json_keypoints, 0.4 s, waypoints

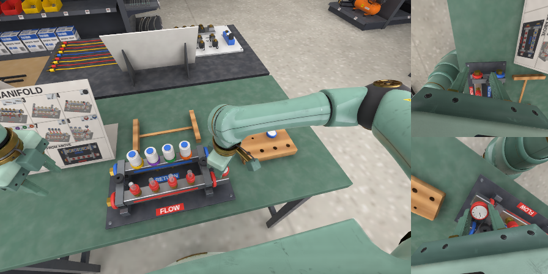R 357 -130 121, 1 -1 -100, -70 72 -1, 38. L 371 301 223, 0 1 -100, 96 -27 0, 47. Base. Camera 106 -17 630, 59 -14 -79, -23 -97 0
{"right": {"points": [356.2, -128.7, 240.6, 377.5, -150.7, 121.0, 336.7, -108.8, 120.3]}, "left": {"points": [370.6, 300.5, 342.6, 403.0, 292.0, 222.6, 338.5, 310.2, 222.6]}, "base": [0.0, 0.0, 0.000]}

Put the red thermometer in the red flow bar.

{"right": {"points": [356.5, -128.6, 239.3, 383.1, -156.0, 119.7, 331.8, -103.3, 118.8]}, "left": {"points": [370.8, 300.7, 342.4, 403.2, 292.2, 222.4, 338.7, 310.4, 222.4]}}
